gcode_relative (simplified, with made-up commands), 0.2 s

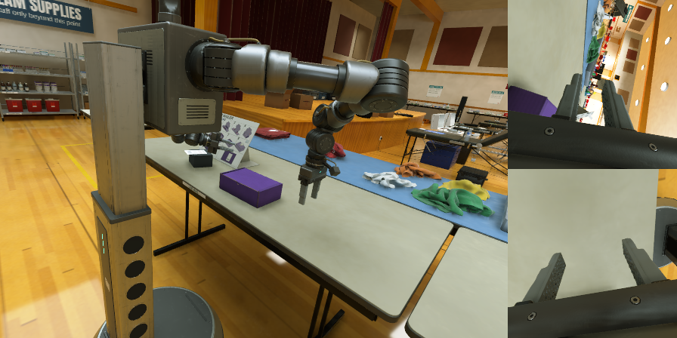R 399 -355 935, 0 0 -100, -100 -7 0, 72. L 510 227 957, 79 -59 -18, 16 -7 98, 26. Base. Camera -341 -809 1319, 67 67 -33, 73 -67 11

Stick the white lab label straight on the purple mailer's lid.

M100 (base) -9.6 -0.2 2.3
